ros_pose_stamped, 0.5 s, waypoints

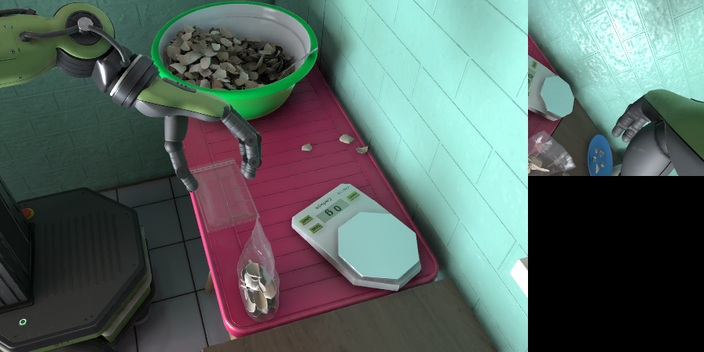R 426 -498 988, 8 -53 -84, 99 -5 13, 57, tips 15 13 124, 21 84 125, 4 86 125, -12 86 122. Camera 365 -930 1460, 18 64 -74, 96 -29 -1
pose: {position: {x: 0.4263, y: -0.4979, z: 0.9876}, orientation: {x: 0.710, y: 0.647, z: -0.155, w: 0.234}}
gripper: {position: 0.0574}
thumb: {thumb_x: 0.0152, thumb_y: 0.0128, thumb_z: 0.1245}
index: {index_x: 0.0210, index_y: 0.0841, index_z: 0.1254}
middle: {middle_x: 0.0041, middle_y: 0.0862, middle_z: 0.1254}
ring: {ring_x: -0.0124, ring_y: 0.0862, ring_z: 0.1217}

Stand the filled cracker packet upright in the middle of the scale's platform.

pose: {position: {x: 0.4718, y: -0.5299, z: 1.0149}, orientation: {x: 0.703, y: 0.630, z: -0.200, w: 0.263}}
gripper: {position: 0.0618}
thumb: {thumb_x: 0.0152, thumb_y: 0.0087, thumb_z: 0.1244}
index: {index_x: 0.0210, index_y: 0.0855, index_z: 0.1246}
middle: {middle_x: 0.0040, middle_y: 0.0854, middle_z: 0.1254}
ring: {ring_x: -0.0125, ring_y: 0.0860, ring_z: 0.1217}
